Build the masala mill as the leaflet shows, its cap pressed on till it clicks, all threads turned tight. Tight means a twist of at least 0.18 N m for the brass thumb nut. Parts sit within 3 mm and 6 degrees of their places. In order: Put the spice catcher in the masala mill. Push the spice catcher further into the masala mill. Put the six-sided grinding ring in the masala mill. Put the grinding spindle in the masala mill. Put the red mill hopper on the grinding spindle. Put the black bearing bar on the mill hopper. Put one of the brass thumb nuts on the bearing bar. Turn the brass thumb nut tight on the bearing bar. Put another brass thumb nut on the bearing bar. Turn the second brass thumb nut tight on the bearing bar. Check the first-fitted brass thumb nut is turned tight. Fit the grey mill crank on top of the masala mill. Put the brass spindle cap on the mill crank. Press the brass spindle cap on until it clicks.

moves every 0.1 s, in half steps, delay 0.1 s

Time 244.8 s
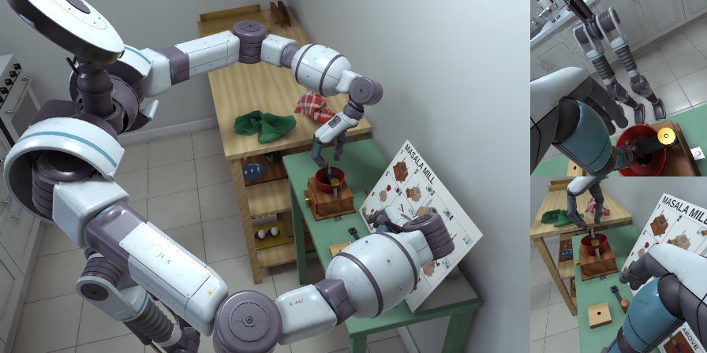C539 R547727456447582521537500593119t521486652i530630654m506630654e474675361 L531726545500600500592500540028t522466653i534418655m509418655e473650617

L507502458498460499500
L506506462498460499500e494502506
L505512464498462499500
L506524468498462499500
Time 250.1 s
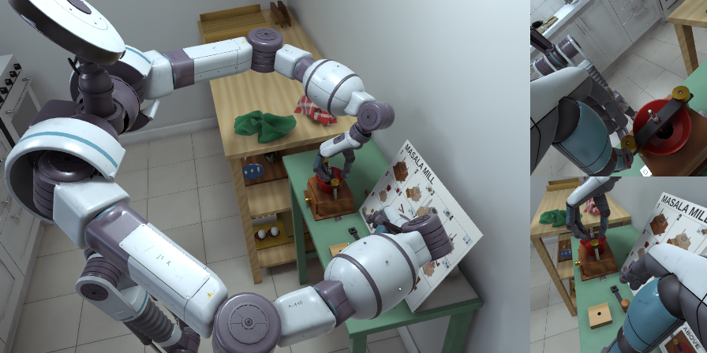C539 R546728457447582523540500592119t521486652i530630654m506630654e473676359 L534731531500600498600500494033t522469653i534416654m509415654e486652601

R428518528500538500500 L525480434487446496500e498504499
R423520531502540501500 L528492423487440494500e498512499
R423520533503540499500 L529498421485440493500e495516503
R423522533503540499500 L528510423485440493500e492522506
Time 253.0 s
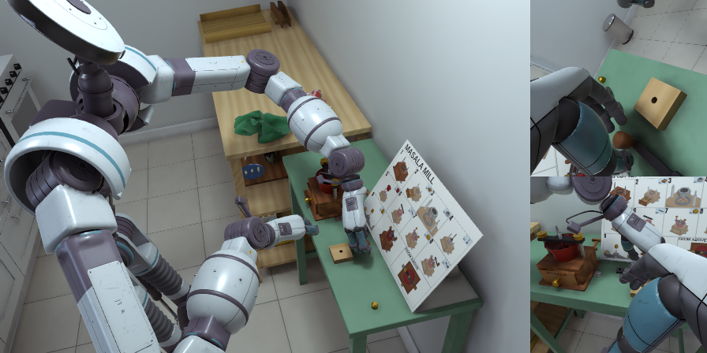C539 R492742482491582557599500515119t521486652i530630654m506630654e432697337 L550765487533594493516501599038t521471653i534413654m509413654e480671602

L502508501
hold
L500500500
Lt500498500i500501500m500502500
L502500501t500495500i500504500m500505500
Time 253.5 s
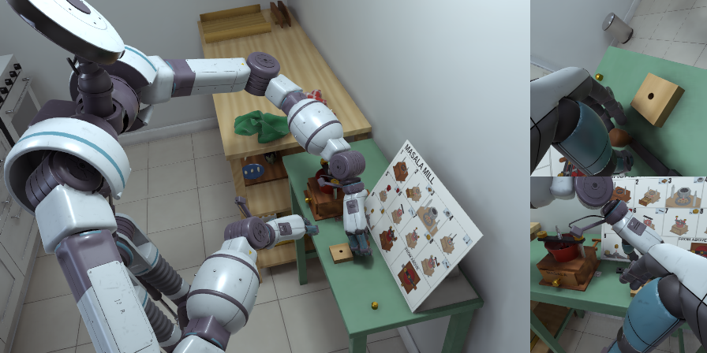C539 R492742482491582557599500515119t521486652i530630654m506630654e432697337 L550766487533594493517501599038t521471653i534413654m509413654e480673601

L504500501t500491500i500508500m500508500
Lt500489500i500510500m500510500
Lt500490500i500510500m500505500
Lt500497500i499501500m500505500
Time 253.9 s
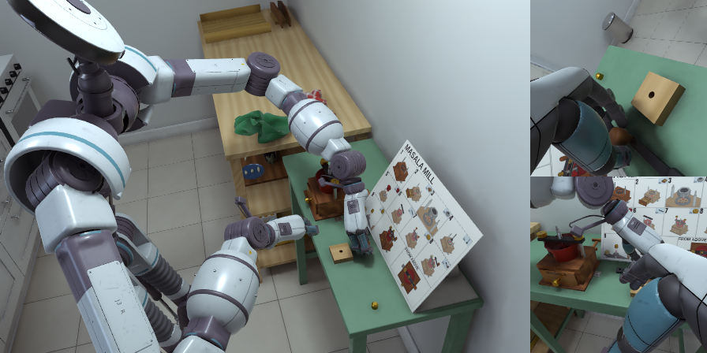C539 R492742482491582557599500515119t521486652i530630654m506630654e432697337 L551766487533594493517501599022t521463653i534420654m509421655e480673601

Lt501497499i499502499m500502499
L500500500t502487496i498507498m500507497
Lt503478492i498512496m500510495
Lt502483494i499509497m500508496
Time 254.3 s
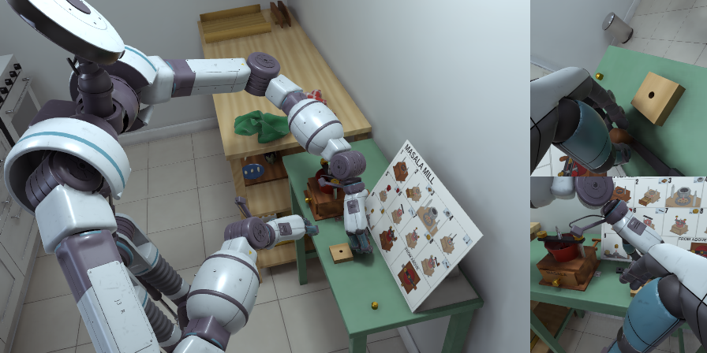C539 R492742482491582557599500515119t521486652i530630654m506630654e432697337 L551766487533594493517501599017t521461653i534422655m509424654e480673601

Lt502483495i499510497m499509497
hold
L500496500
L499476502
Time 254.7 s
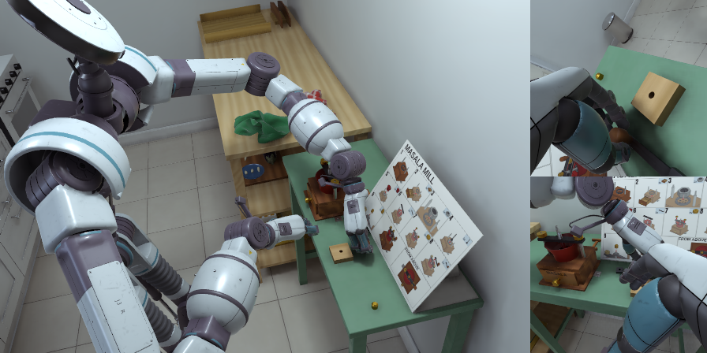C539 R492742482491582557599500515119t521486652i530630654m506630654e432697337 L551766487533594493517501599016t522460653i534423654m508425654e480673601

L498450506
L496422513500502500500e494456527
L489406522500504500500t501481494i498510497e489448534
L489396528500504500500t502478493i498512497m500509496e486446540
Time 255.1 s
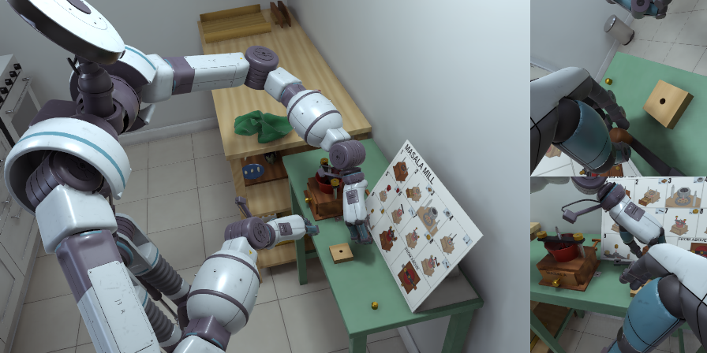C539 R492742482491582557599500515119t521486652i530630654m506630654e432697337 L550755489534594493517501598016t522460653i534423654m508425654e480668604

L487396527499504502500t502476492i497513496m500511495e484450539
L487398529499506502500t502475491i497514495e482452536
L488396532499506502500
L482404545501506503500
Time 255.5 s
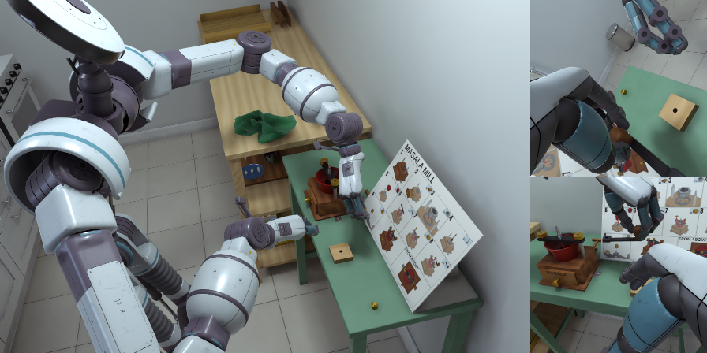C539 R492742482491582557599500515119t521486652i530630654m506630654e432697337 L547734495534594491521501598015t521460653i534423655m509425654e476658612

L473420561501506503500
L465444579500506500500e443472562
L461468592500506500500e432480565
L459486598499504502500e428488563
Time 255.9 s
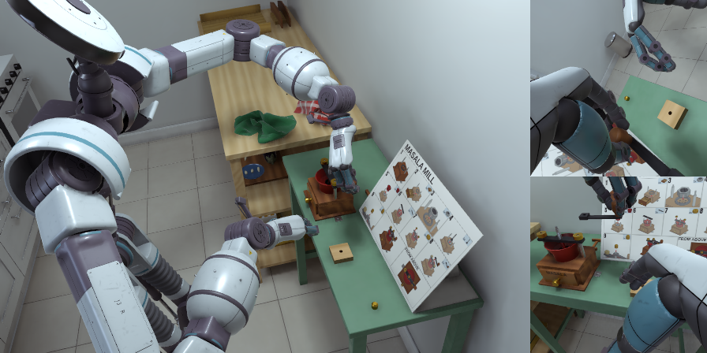C539 R492742482491582557599500515119t521486652i530630654m506630654e432697337 L541720508533594490525501597015t521460653i534423655m509425654e467651623

L463496591499504502500e430494556
L470514568
L484520539
L493518517501502503500
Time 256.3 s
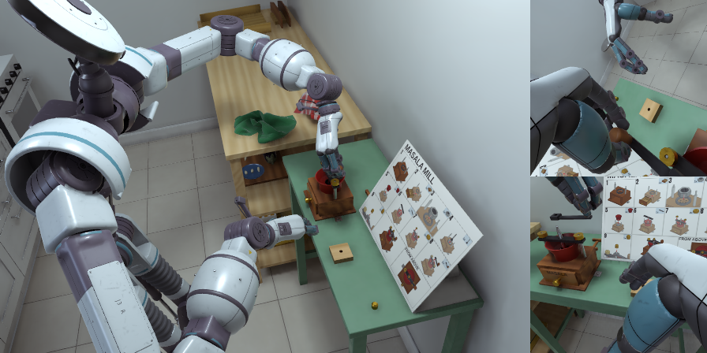C539 R492742482491582557599500515119t521486652i530630654m506630654e432697337 L535720524533594489527502596015t521460653i534423655m509425654e454649634

hold
hold
hold
L504502499503500505500
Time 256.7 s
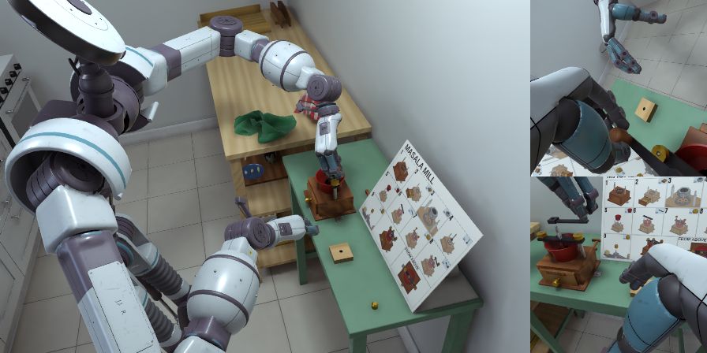C539 R492742482491582557599500515119t521486652i530630654m506630654e432697337 L534722525532594489528502596015t521460653i534423655m509425654e452650635

L509506499505500510500
L507506498503500509500
hold
L500508500
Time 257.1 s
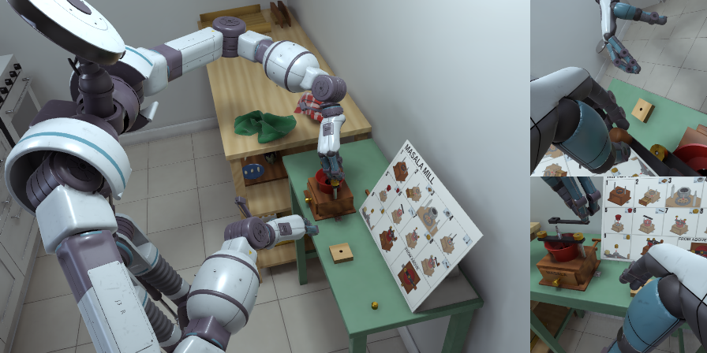C539 R492742482491582557599500515119t521486652i530630654m506630654e432697337 L535723525527596491528501596015t521460653i534423655m509425654e455650633

L498514499
L498522499
L500524500
L502526501
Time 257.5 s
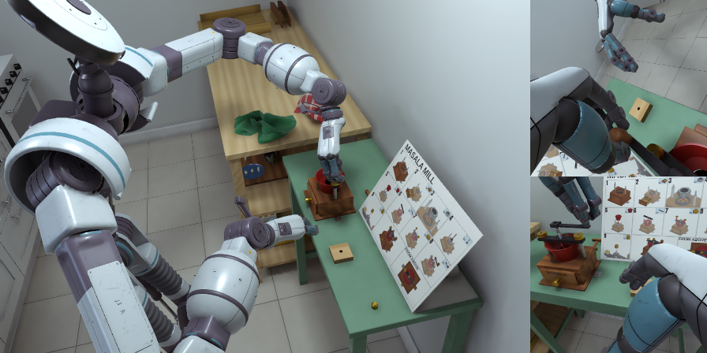C539 R492742482491582557599500515119t521486652i530630654m506630654e432697337 L535726525527596491528501596015t521460653i534423655m509425654e455652632

L500524500
L500514500
hold
L500500500
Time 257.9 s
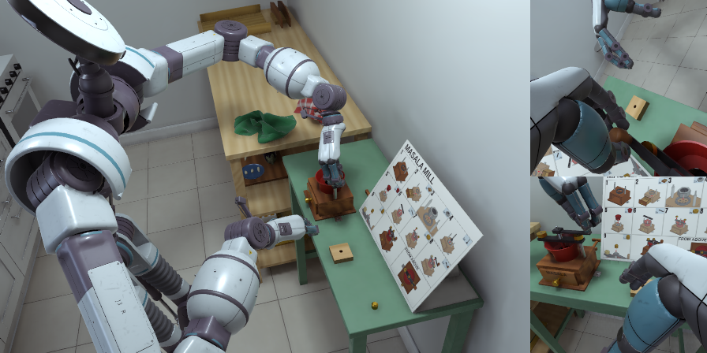C539 R492742482491582557599500515119t521486652i530630654m506630654e432697337 L535730525527596491528501596015t521460653i534423655m509425654e456654632

hold
hold
L498498499500502500500
L496498501500504500500
L497500501500504500500
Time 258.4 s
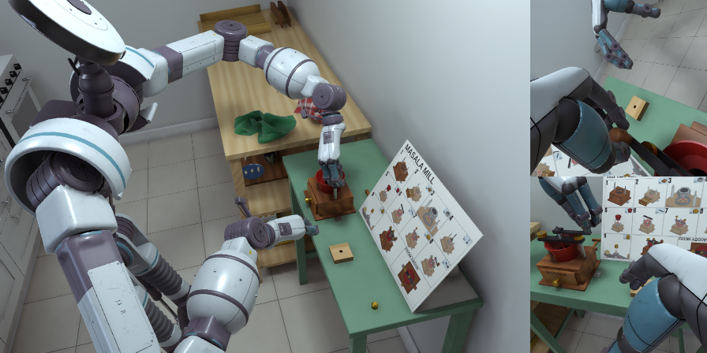C539 R492742482491582557599500515119t521486652i530630654m506630654e432697337 L535730525527596491529501596015t521460653i534423655m509425654e456654632

hold
L500500500
hold
Lt502481494i498510497m500508497
Lt501494498i499503499m500503499
Lt500501500i500499500m500499500
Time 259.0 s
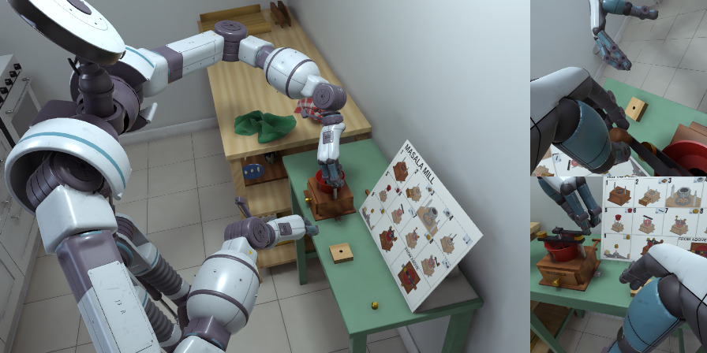C539 R492742482491582557599500515119t521486652i530630654m506630654e432697337 L534730525527596490530501595015t521460653i534423655m509425654e456654632

hold
Li500499500m500499500
Lt500501500
Lt500503500i500498500m500497500
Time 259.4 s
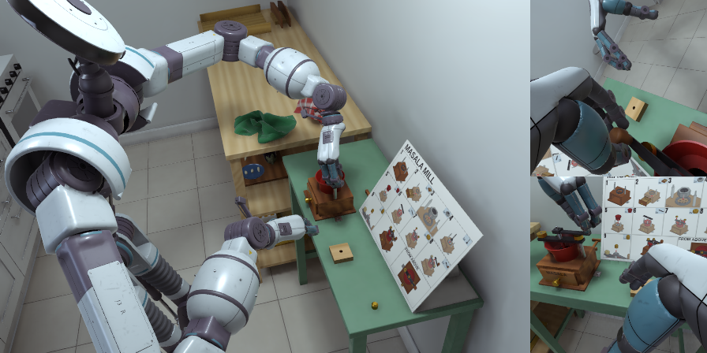C539 R492742482491582557599500515119t521486652i530630654m506630654e432697337 L534730525527596490530501595019t521462653i534421655m509423655e456654632

Lt500507500i500494500m500492500
Lt500507500i500493499m500490499
Lt500504500i500496500m500494500
Lm500499500
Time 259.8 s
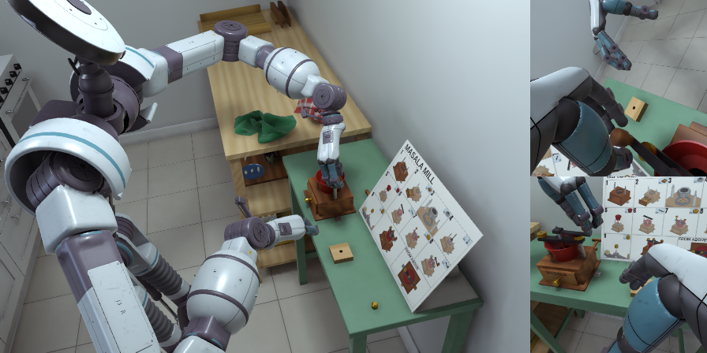C539 R492742482491582557599500515119t521486652i530630654m506630654e432697337 L534730525527596490530501595033t521469653i534415654m509414654e456654632

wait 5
L500498500
L496484501e497486503
L492470504
L492464504
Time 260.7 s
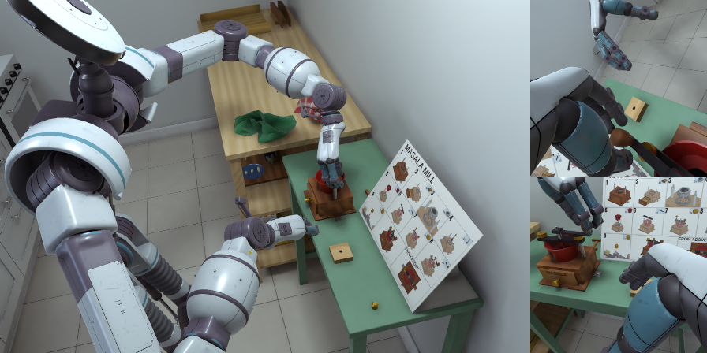C539 R492742482491582557599500515119t521486652i530630654m506630654e432697337 L534729525527596490530501595034t521469653i534415655m509415654e455653632

L489474503
L493482502
hold
hold
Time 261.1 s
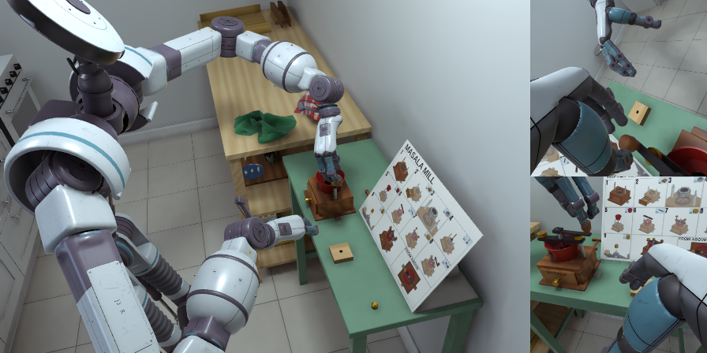C539 R492742482491582557599500515119t521486652i530630654m506630654e432697337 L532723526527596490530501595034t521469653i534415655m509415654e454650634

hold
Rm500499500
Ri497500500m500482500
Ri494500500m501443481
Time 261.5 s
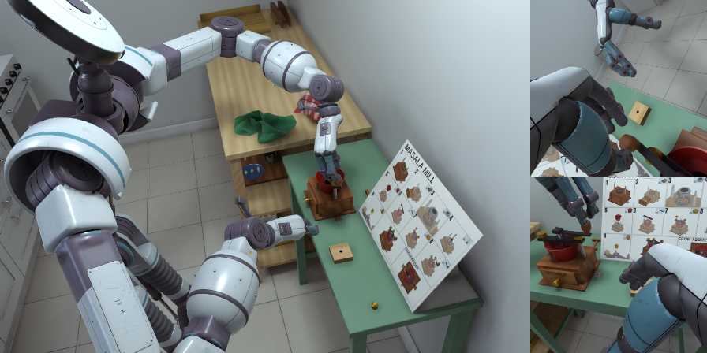C539 R492742482491582557599500515119t521486652i530630654m506629655e432697337 L532723526527596490530501595034t521469653i534415655m509415654e454650634

Ri493500499m502434457
Ri495500499m502451444
Rm502480460
Rm501495481
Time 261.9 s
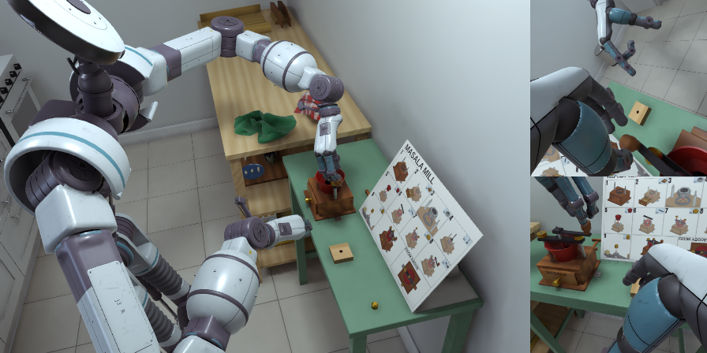C539 R492742482491582557599500515086t521486652i522629653m508557604e432697337 L532723526527596490530501595034t521469653i534415655m509415654e454650634

hold
Rm500500498
hold
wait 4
R514504488493496496500t500501500i499491502 L492480506499496502500
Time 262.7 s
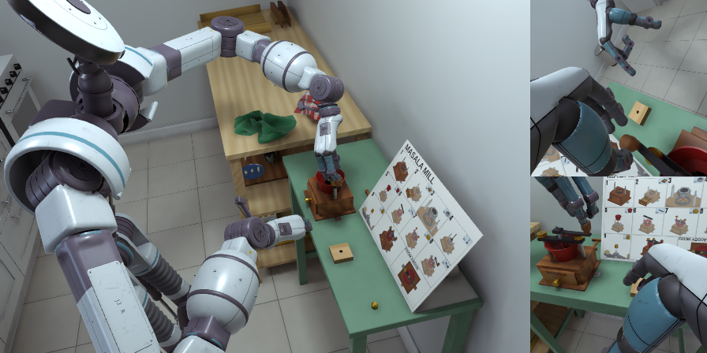C539 R492742482491582557599500515085t521486652i522629653m508554593e432697337 L532723526527596490530501595034t521469653i534415655m509415654e454650634

R529506475485492489500t500505501i500488502 L482464517498490506500
R539506468479488487500t500508501i500487501 L474472538498474512500
R537508470477486487500t500509501i500489500 L468504557497458522500e443484535
R539510470477488487500t500510500i500490500 L465524566496448526500e436488537
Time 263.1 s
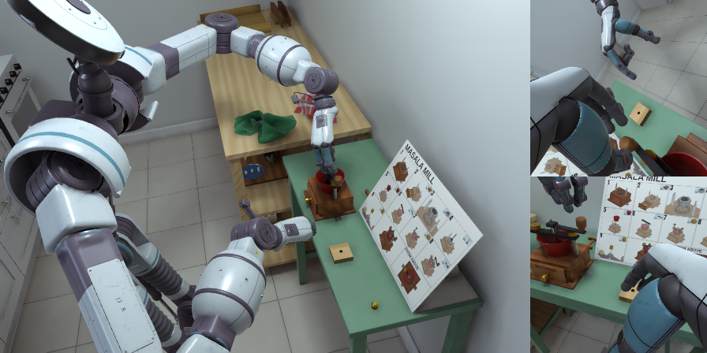C539 R498743477494588548598495521071t522493653i522615654m508554593e434694336 L528718531522597493518503598034t521469653i534415655m509415654e449648637

R539508470479488487500t500510500i500490500e522472496 L466524569495446528500e432490537
R537512470479488487500t500511500i500489500e522474496 L465528566495448528500e431494533
R539506468477488487500t500511500i500489500 L467522567494448525500e432494529
R537508468477488487500t500511500i500489500 L466526569494448525500e428490530
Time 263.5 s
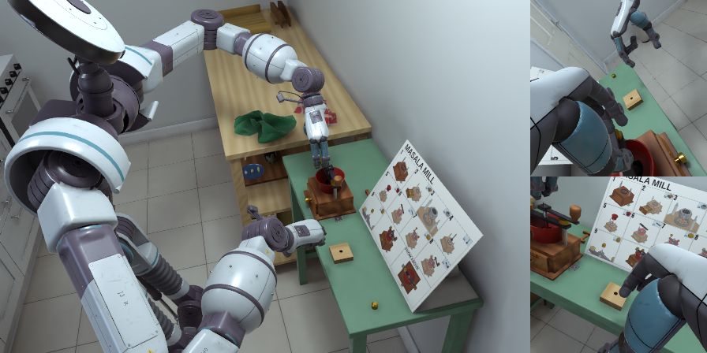C539 R506745470499594533594490531052t522506653i522601654m508554593e439688336 L521723545505600495480506598034t521469653i534415655m509415654e436646644

R539508468479488487500t500511500i501490500 L463528570492446525500
R537510470479488487500t500511500i501490500 L463526570490446524500
R537510470479488487500t500511500i500496500 L463526572487446523500
R537510468477488487500t500510500i500496500 L464526575483448520500
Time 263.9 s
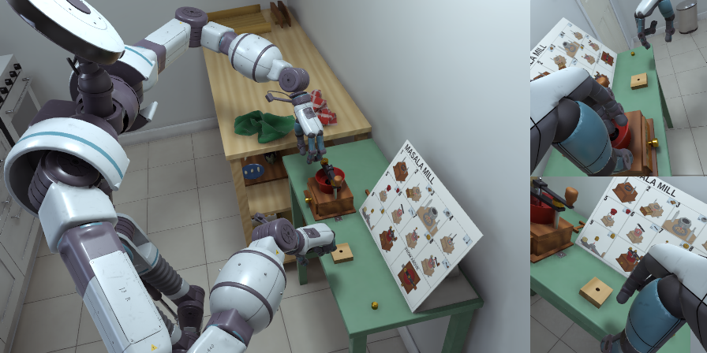C539 R514748463506598519590487541031t522520653i523589654m508554593e442684336 L513729558490599488444505583034t521469653i534415655m509415654e421644650

R537510468477488487500t500510500i500496500 L462528574482448517500
R537510470477488487500t500503500 L460528574479448514500
R537510470479488487500t500503500 L460528574477448514500
R537510470479488487500i500498500 L458528573477448514500
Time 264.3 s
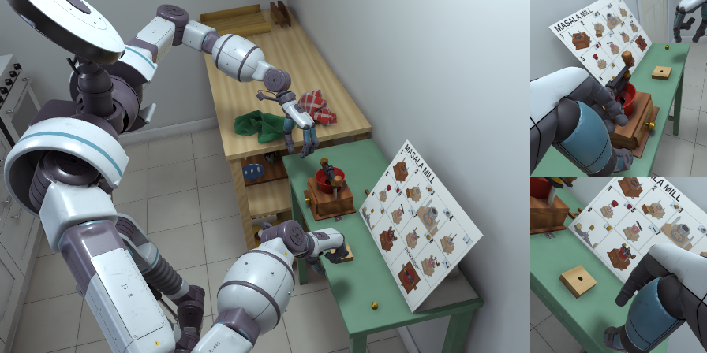C539 R522749456514599504585486551020t522529653i523585655m508554593e444681336 L505734573486594469417506556034t521469653i534415655m509415654e403642654

R537512468479488485500t500510498i501491498m500500497e512484502 L461528572477446514500
R537510468478488485500t500502500i500500501m501500500e512484502 L459528571477448512500
R537512468477488487500t500505499i500497499m500500499 L462528568477450512500
R537510470479488487500t500497501i500504501m500500502 L468522557482460509500
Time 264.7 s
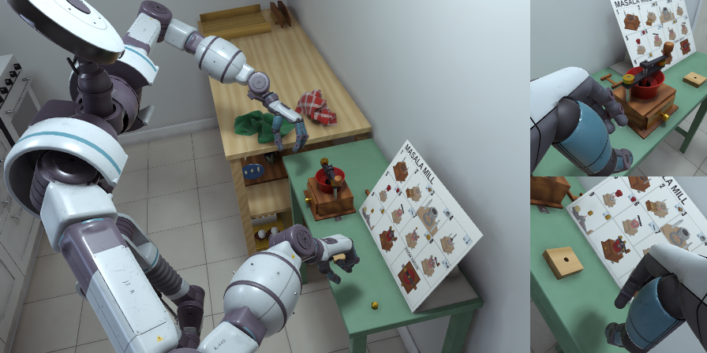C539 R530752449524597491579486560013t522534653i523582655m509554592e447678336 L497739586492586450402503521034t521469653i534415655m509415654e387638655

R537512470479488487500i500503500 L475518540487470507500e459500498
R537512468479488487500 L487510521492484504500e475504499
R537512468477488487500 L496504507497494501500
R535510469479488487500
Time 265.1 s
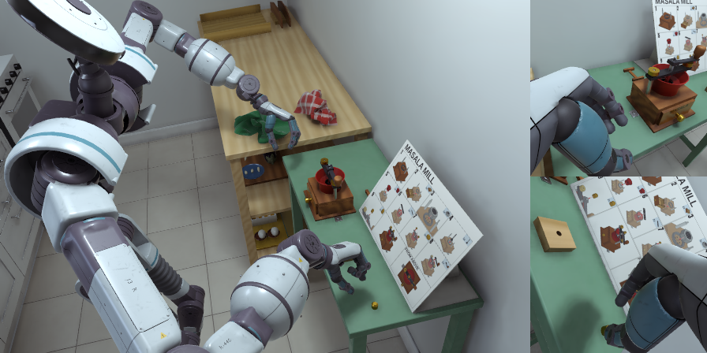C539 R538754442534592479572489568017t522532653i523584654m509554593e449677336 L493742593499581442400500502034t521469653i534415655m509415654e378637655

R529512473483490488500
R518508483490494493500
R506502494
hold
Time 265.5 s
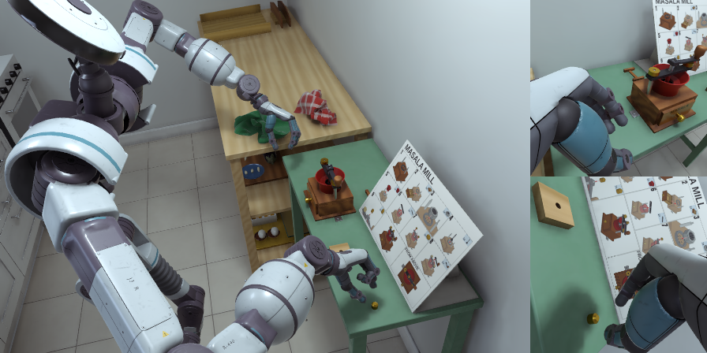C539 R543756437541587472567492574017t521532653i523584654m509554593e449677337 L493742593499581442400500502034t521469653i534415655m509415654e378636655

hold
R506520502
R514538502
R518556502e511522518
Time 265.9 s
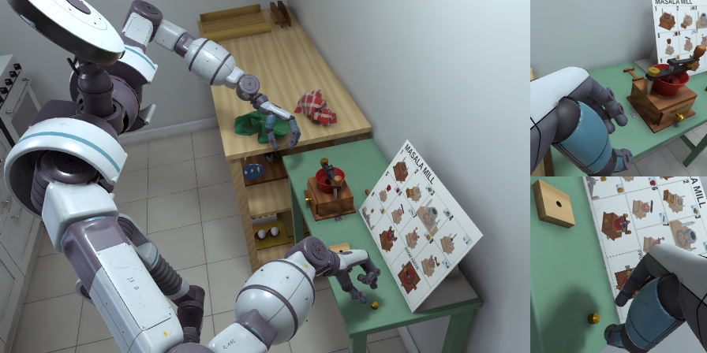C539 R544758437541587472567492573017t521532653i523584654m509554593e449677337 L493742593499582442400500502034t521469653i534415655m509415654e378636655

R521556500
R518550497
R514538494 L500500500
R510520495
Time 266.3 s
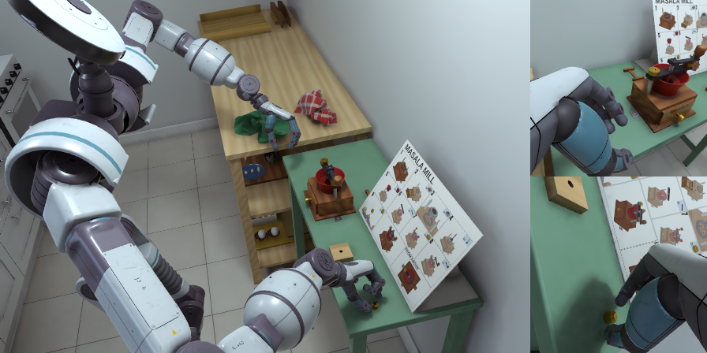C539 R548768437541587472567492573017t522532653i523584654m509554593e451682341 L494742593499582442400500502034t521469653i534415655m509415654e379636655

hold
hold
hold
R501502498t501502500
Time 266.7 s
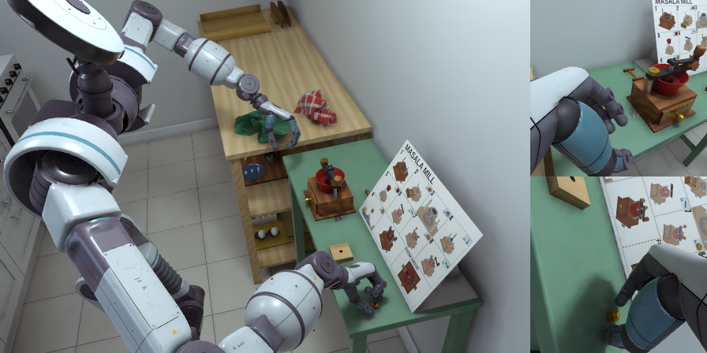C539 R549770436541587472567492573017t520532653i523584654m509554593e452683342 L493742593499581442400500502034t521469653i534415655m509415654e379636655

R499500497t501506500i500496500
Rt501509500i500493500
Rt501510500i501490500
Rt501504500i500496500
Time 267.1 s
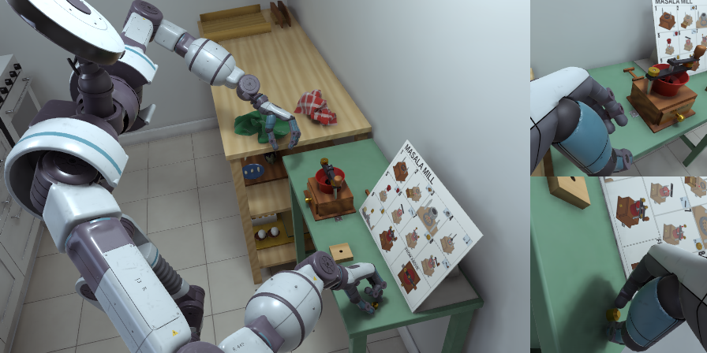C539 R549770436541587472567492573008t520538653i523579655m509554593e451683341 L493742593499581442400500502034t521469653i534415655m509415654e379636655

Rt501504500i501496500
Rt501502499m500500499
Rt501507498i501493498m500500496
Rt502512496i502489496
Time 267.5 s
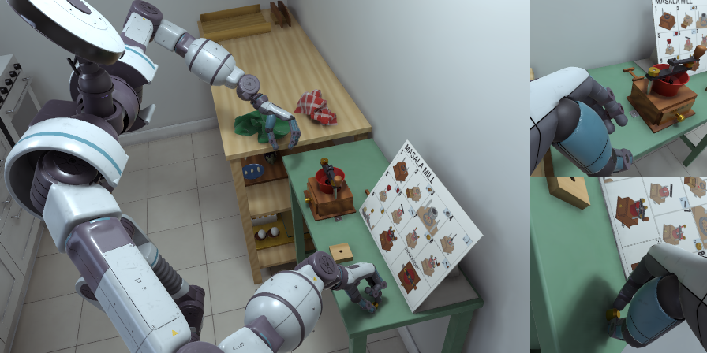C539 R549769436541587472567492573004t521541653i524576655m509554593e451683341 L493742593499581442400500502034t521469653i534415655m509415654e379636655

R501496503t501508498i501493498m500500496
R501474504t501504499i500497499m500500496
R499446510500498500500m500500496
R496418520500496500500i501495499m500500496e514456490
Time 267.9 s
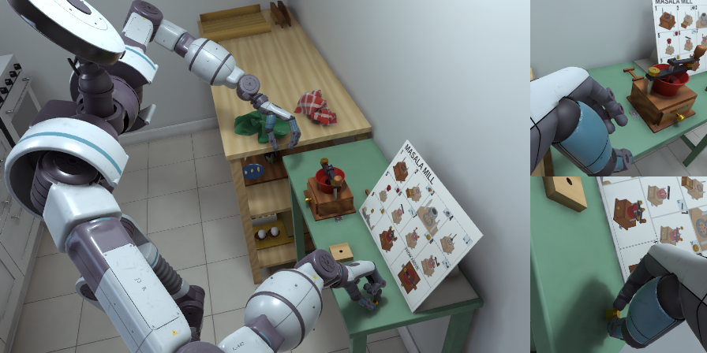C539 R549766437542586472567491574003t521542653i524576655m509555587e451683341 L494742593499581442400500502034t521469653i534415655m509415654e379636655

R492404531500492500500i501496499m500500496e519448491
R495394536500492500500i501495499m500500496e521446494
R495394536499492502500t500506498i500494498m500500496
R494392538499490502500t500505499i500495499m500501497
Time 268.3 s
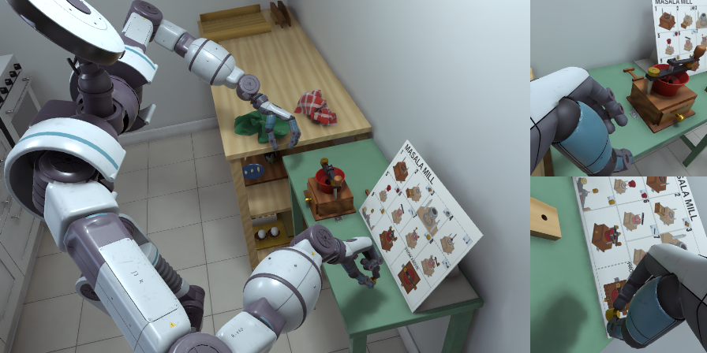C539 R548747443543586474563491577003t521542653i524576655m509555582e454673339 L493742593499581442400500502034t521469653i534415655m509415654e379636655

R491396541499490502500m500501499
R490402553500490500500t501506498i501494498m500501499e532456512
R489414568500490500500t501505498i501495498e542462526
R488436586499490502500t501504499i501496499e552476541
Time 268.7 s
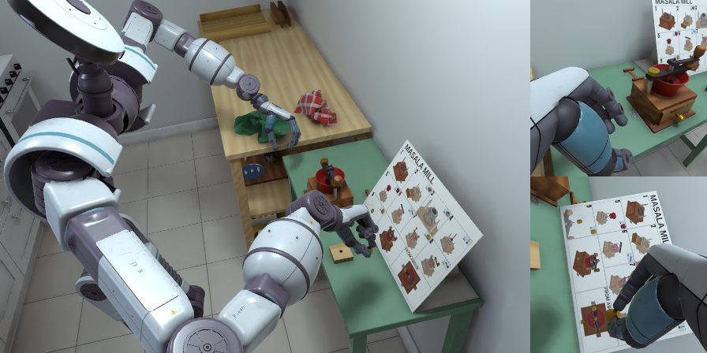C539 R546726453545586477558491581003t521542653i524575655m509556580e459664340 L493742593499581442400500502034t521469653i534415655m509415654e379636655

R486458600499490502500m500500501e559492554
R483480608500490500500e563506566
R483492610500492500500t501505499i500495499e561516572
R482498612500492500500e560518577
